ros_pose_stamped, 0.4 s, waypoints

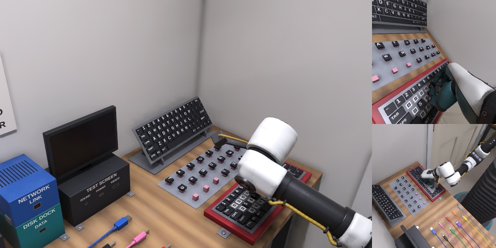R 405 -401 838, 0 0 -100, 34 -94 0, 5, tips 18 32 107, 18 59 108, 7 44 67, -10 41 59, -21 40 54. Base. Camera 202 226 1360, 47 -73 -49, -82 -56 5
pose: {position: {x: 0.4049, y: -0.4013, z: 0.8382}, orientation: {x: 0.985, y: 0.175, z: 0.000, w: 0.001}}
gripper: {position: 0.0045}
thumb: {thumb_x: 0.0179, thumb_y: 0.0322, thumb_z: 0.1069}
index: {index_x: 0.0185, index_y: 0.0591, index_z: 0.1082}
middle: {middle_x: 0.0067, middle_y: 0.0444, middle_z: 0.0667}
ring: {ring_x: -0.0098, ring_y: 0.0409, ring_z: 0.0592}
little: {little_x: -0.0214, little_y: 0.0402, little_z: 0.0540}
base: {forward: 0.0000, left: 0.0000, turn_left: 0.000}

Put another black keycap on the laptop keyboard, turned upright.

pose: {position: {x: 0.3767, y: -0.4018, z: 0.8337}, orientation: {x: 1.000, y: 0.020, z: -0.001, w: 0.000}}
gripper: {position: 0.0000}
thumb: {thumb_x: 0.0183, thumb_y: 0.0354, thumb_z: 0.1055}
index: {index_x: 0.0192, index_y: 0.0549, index_z: 0.1061}
middle: {middle_x: 0.0067, middle_y: 0.0444, middle_z: 0.0666}
ring: {ring_x: -0.0099, ring_y: 0.0411, ring_z: 0.0589}
little: {little_x: -0.0205, little_y: 0.0404, little_z: 0.0548}
base: {forward: 0.0000, left: 0.0001, turn_left: 0.000}
